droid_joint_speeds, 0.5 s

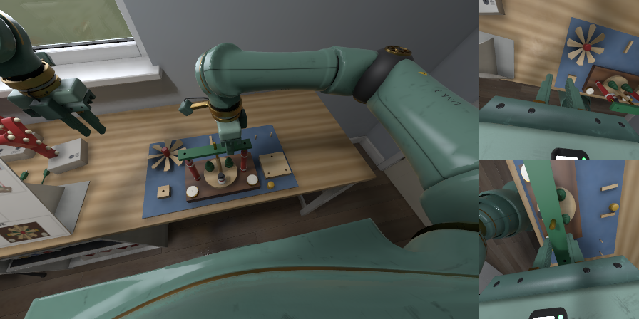R joints 92 21 -86 108 123 -115 35, 419 -40 203, 0 0 -100, 100 0 0, 29. L joints 108 55 -96 100 132 -111 81, 500 297 259, 0 0 -100, 0 -100 0, 26. Torso joints 299. Base. Camera 149 -14 569, 51 -11 -85, -21 -98 0

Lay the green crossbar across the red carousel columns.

[-0.05, 0.00, -0.01, -0.01, -0.07, 0.02, -0.02, 1.00, 0.00, 0.00, 0.00, 0.00, 0.00, 0.00, 0.00, 0.76, 0.000, 0.000, 0.000, 0.000]
